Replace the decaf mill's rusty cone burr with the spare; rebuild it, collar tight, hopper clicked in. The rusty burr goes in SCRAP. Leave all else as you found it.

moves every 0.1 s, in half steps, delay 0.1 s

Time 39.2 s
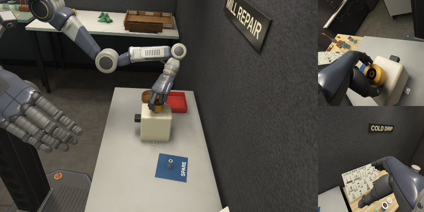C536 R465569332560578517559472424096t515488623i521606624m504606625r487607622l472604602e378599318 L511646458500600500558500581071t515496624i524410626m507410625r490460566l478461560e456606477

L496500503498552499500e533454528
L497500501500558500500e536444513
L497498501500560500500e534440499
L498498504500538500500
hold
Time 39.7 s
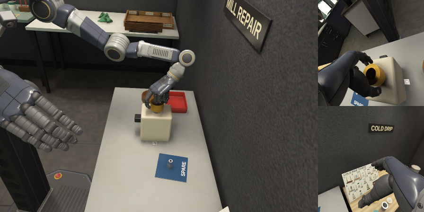C536 R465569332560578517559472424096t515488623i521606624m504606625r487607622l472604602e378599318 L511646459500600500593500537071t515496624i524410626m507410625r490460566l478461560e465592484

hold
hold
hold
Lt500494500i500503500m500504500
Li500504500m500505500
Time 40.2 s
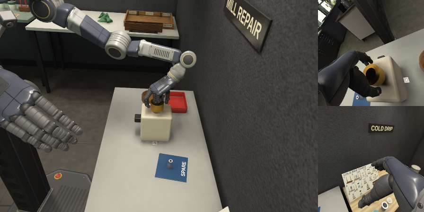C536 R465569332560578517559472424096t515488623i521606624m504606625r487607622l472604602e378599318 L511646459500600500593500536071t515496624i524410626m507410625r490460566l478461560e465592483

Lt500494500i500504500m500505500
Lt500495500i500504500m500505500
Lt500495500i500504500m500505500
Lt500496500i500504500m500505500
Lt500501500i500505500m499500500
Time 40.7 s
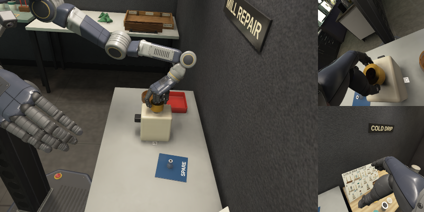C536 R465569332560578517559472424096t515488623i521606624m504606625r487607622l472604602e378599318 L511646459500600500593500536057t515489624i524416626m507417625r490460566l478461560e465592483

Li500505500
Lt500493500i500502500m500504500l501500499
Lt501478497i499508499m500510498r500500498l501499498
Lt502466493i499514498m500515496r500500497l501500497
Lt503465491i498516497m500517495r500500497l501500497
L496498500500496500500t503464491i498518497m500518495r500500497
L495498502500472500500r500500497l500500498
